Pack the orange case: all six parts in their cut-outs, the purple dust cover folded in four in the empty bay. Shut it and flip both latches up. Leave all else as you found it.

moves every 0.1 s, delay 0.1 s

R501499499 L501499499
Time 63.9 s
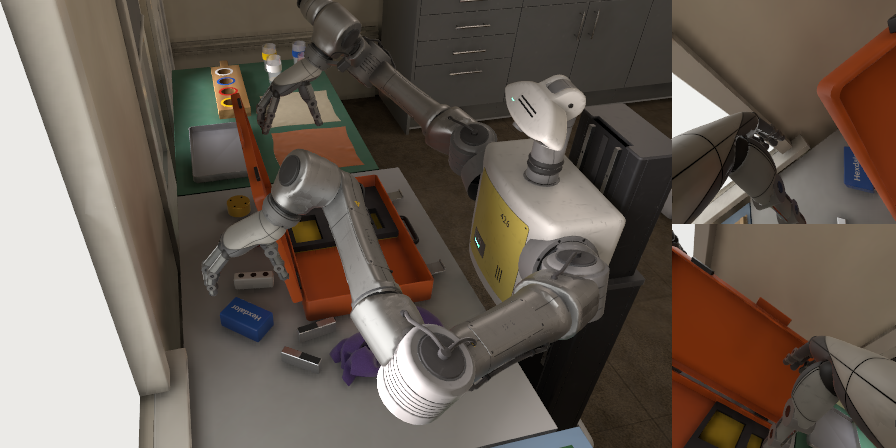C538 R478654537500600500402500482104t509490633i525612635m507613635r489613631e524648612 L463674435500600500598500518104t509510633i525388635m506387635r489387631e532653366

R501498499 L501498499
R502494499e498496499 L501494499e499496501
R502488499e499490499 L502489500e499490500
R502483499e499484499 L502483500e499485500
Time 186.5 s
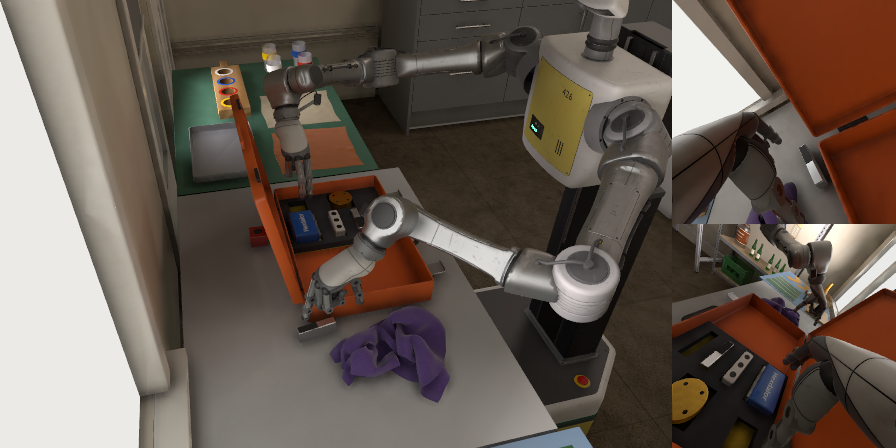C538 R480698548500600500524500403104t509490633i526612635m506612636r489543571e534660631 L500709449498600501590502544069t509507633i516390635m507453580r489457571e607667424

L500506491
L501503497
hold
hold
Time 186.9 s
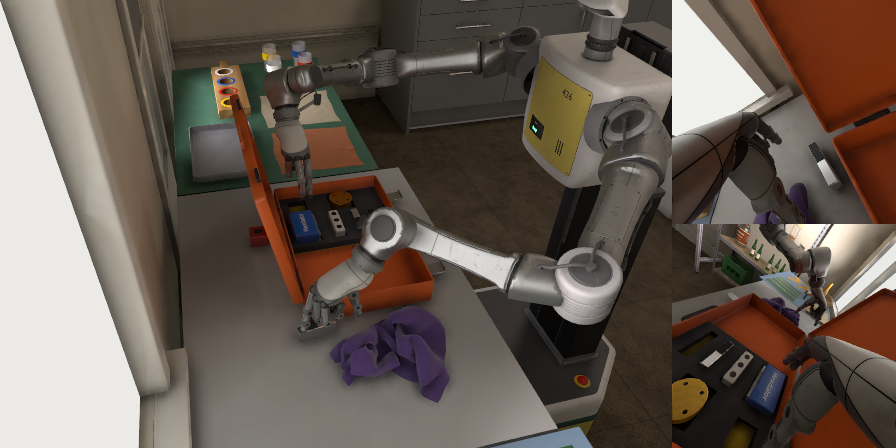C538 R480698548500600500524500403104t509490633i526612635m506612636r489543571e534660631 L499712444497600500590503544069t509507633i516390635m507453580r489457571e608668423

hold
hold
hold
R501499502 L501498503
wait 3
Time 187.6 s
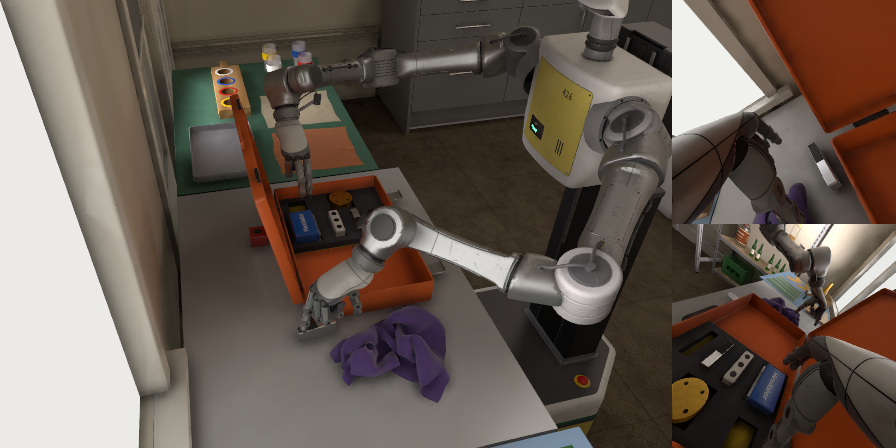C538 R480698549500600500524500403104t509490633i526612635m506612636r489543571e534660631 L499712445497600499590503544069t509507633i516390635m507453580r489457571e608668423

L498502504
L495505508
L490510513499501500500
L487514518
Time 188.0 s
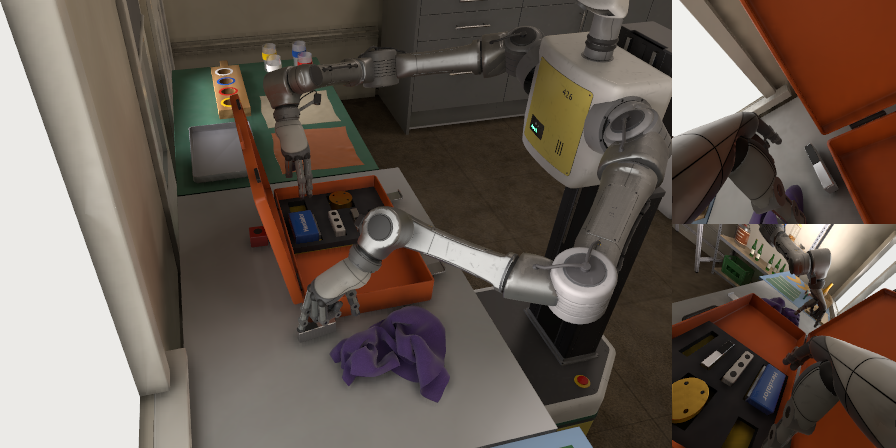C538 R480698549500600500524500403104t509490633i526612635m506612636r489543571e534660631 L498713446497600500590503544069t509507633i516390635m507453580r489457571e606669424

L487516518499501500500
L489516515
L493517510
L497516505500500500500e495507507
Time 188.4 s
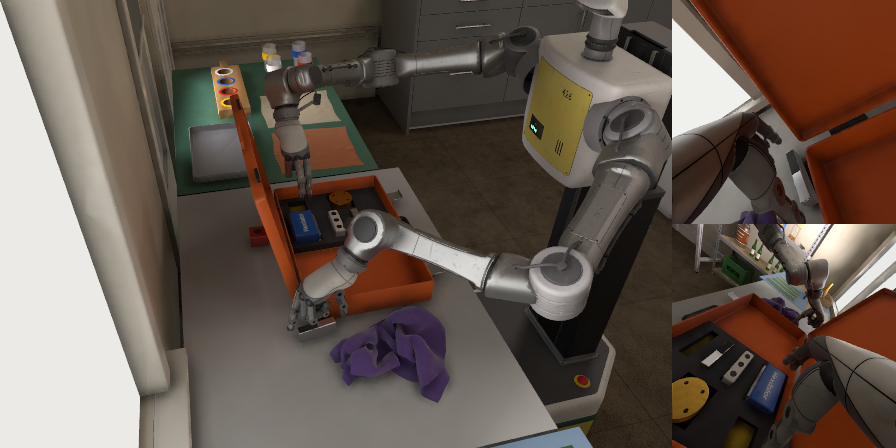C538 R480698549500600500524500403104t509490633i526612635m506612636r489543571e534660631 L492721453498600498590503543069t509507633i516390635m507453580r489457571e600673430

L500514502
L501510501
L502506501
L501501501
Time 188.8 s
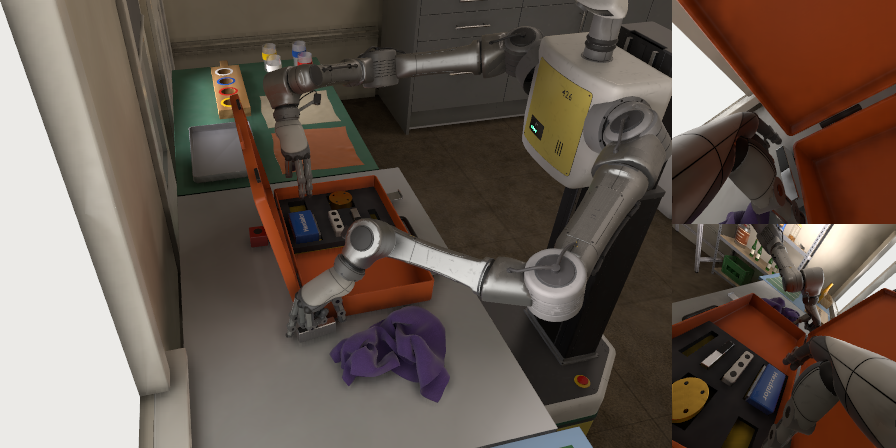C538 R480698549500600500524500403104t509490633i526612635m506612636r489543571e534660631 L492726454498600499590503543069t509507633i516390635m507453580r489457571e599676432

hold
hold
Lt500498500i500503500
Lt501494500i500506500
Li500506500
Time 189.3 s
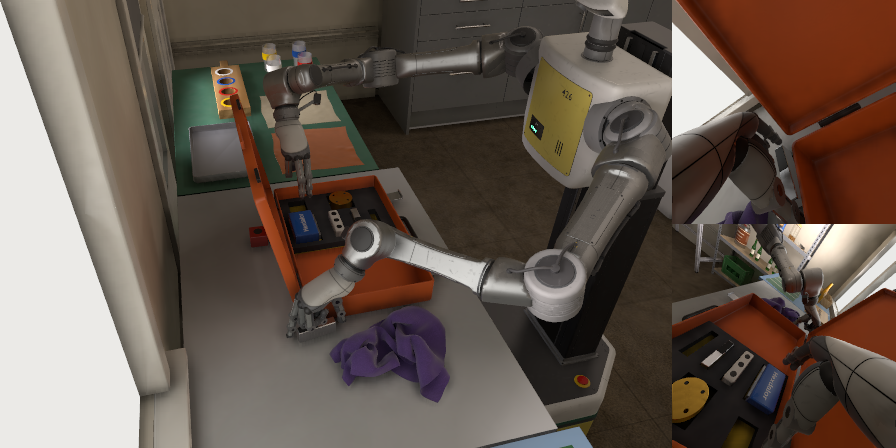C538 R480698549500600500524500403104t509490633i526612635m506612636r489543571e534660631 L491727454498600499590503543068t509507634i516391635m507453580r489457571e600676432

Lt501495500i500505500
Lt501495500i500506500
Lt501494500i500506500
Lt501494500i500505500
Lt500494501i500505501
